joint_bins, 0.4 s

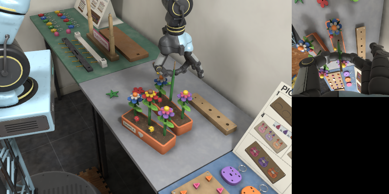R joints -19 23 -13 122 10 33 -4, 606 73 208, 6 1 -100, 100 3 6, 3, tips 0 -16 158, 30 96 176, 0 10 160, -30 95 176. Torso joints 498. Camera 276 -736 794, 21 75 -63, 97 -25 2

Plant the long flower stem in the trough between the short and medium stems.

129 135 130 131 129 115 127 0 128 128 128 128 128 128 128 128 128 128 128 128 128
